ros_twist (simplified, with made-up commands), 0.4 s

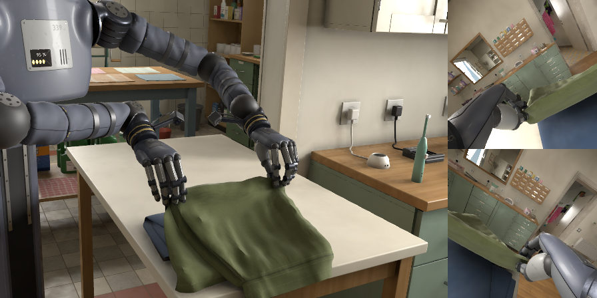R 526 7 125, 43 -5 -90, 82 -39 41, 2, tips 16 41 123, 21 58 126, 4 57 125, -13 51 122, -27 54 109. L 629 226 128, 38 -20 -91, -85 33 -42, 0, tips 15 -43 124, 23 -56 127, 4 -59 124, -13 -51 122, -27 -52 110. Base. Camera 1148 -693 502, -57 78 -28, 80 60 5

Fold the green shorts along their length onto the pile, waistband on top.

right_twist: {linear: {x: -0.038, y: 0.017, z: 0.000}, angular: {x: -0.04, y: -0.07, z: 0.00}}
right_gripper: {position: 0.000}
right_thumb: {thumb_x: 0.000, thumb_y: 0.000, thumb_z: 0.000}
right_index: {index_x: 0.000, index_y: 0.000, index_z: 0.000}
right_middle: {middle_x: 0.000, middle_y: 0.000, middle_z: 0.000}
right_ring: {ring_x: 0.000, ring_y: 0.000, ring_z: 0.000}
right_little: {little_x: 0.000, little_y: 0.000, little_z: 0.000}
left_twist: {linear: {x: -0.036, y: 0.016, z: 0.001}, angular: {x: -0.04, y: -0.07, z: 0.00}}
left_gripper: {position: 0.000}
left_thumb: {thumb_x: 0.000, thumb_y: 0.000, thumb_z: 0.000}
left_index: {index_x: 0.000, index_y: 0.000, index_z: 0.000}
left_middle: {middle_x: 0.000, middle_y: 0.000, middle_z: 0.000}
left_ring: {ring_x: 0.000, ring_y: 0.000, ring_z: 0.000}
left_little: {little_x: 0.000, little_y: 0.000, little_z: 0.000}
cmd_vel: {linear: {x: 0.000, y: 0.000}, angular: {z: 0.000}}
